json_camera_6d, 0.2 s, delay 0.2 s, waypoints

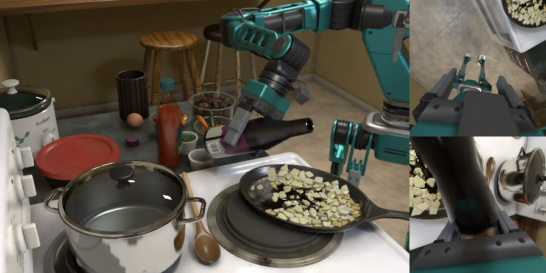R 78 16 883, -46 89 2, -64 -31 -70, 69. L 451 -162 902, 0 88 47, -91 -19 36, 94. Camera 544, 0 -88 -47
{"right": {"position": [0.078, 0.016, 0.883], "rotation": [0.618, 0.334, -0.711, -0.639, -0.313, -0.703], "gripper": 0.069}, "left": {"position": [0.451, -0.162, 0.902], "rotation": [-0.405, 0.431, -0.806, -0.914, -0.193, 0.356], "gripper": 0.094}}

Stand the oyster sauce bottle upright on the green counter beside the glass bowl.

{"right": {"position": [0.074, -0.017, 0.908], "rotation": [0.537, 0.105, -0.837, -0.785, -0.302, -0.542], "gripper": 0.059}, "left": {"position": [0.452, -0.162, 0.902], "rotation": [-0.405, 0.430, -0.807, -0.914, -0.193, 0.356], "gripper": 0.094}}
